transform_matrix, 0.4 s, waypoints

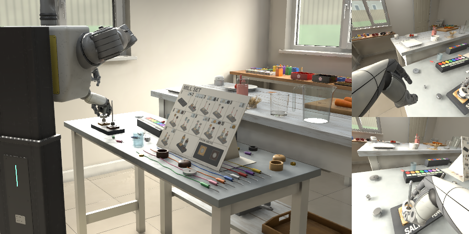R 526 84 74, 46 14 -87, 29 -96 0, 19, tips 15 26 134, 17 74 135, 7 49 68, -11 46 60. L 699 259 199, -31 -37 -88, -77 64 0, 18, tips 15 -27 135, 16 -75 136, 7 -47 80, -11 -43 71. Base. Camera -1281 -1116 529, 89 39 -22, 40 -92 0
right matrix: 0.837 0.293 0.462 0.526 0.256 -0.956 0.144 0.084 0.484 -0.002 -0.875 0.074; gripper: 0.019; thumb: 0.015 0.026 0.134; index: 0.017 0.074 0.135; middle: 0.007 0.049 0.068; ring: -0.011 0.046 0.060
left matrix: -0.558 -0.771 -0.306 0.699 -0.676 0.637 -0.370 0.259 0.481 0.001 -0.877 0.199; gripper: 0.018; thumb: 0.015 -0.027 0.135; index: 0.016 -0.075 0.136; middle: 0.007 -0.047 0.080; ring: -0.011 -0.043 0.071
base: 0.000 0.000 0.000

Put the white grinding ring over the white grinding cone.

right matrix: 0.837 0.294 0.462 0.526 0.256 -0.956 0.145 0.083 0.484 -0.003 -0.875 0.052; gripper: 0.004; thumb: 0.017 0.043 0.130; index: 0.019 0.058 0.131; middle: 0.007 0.048 0.068
left matrix: -0.559 -0.770 -0.307 0.700 -0.676 0.638 -0.370 0.259 0.481 0.001 -0.877 0.199; thumb: 0.014 -0.026 0.135; index: 0.016 -0.074 0.136
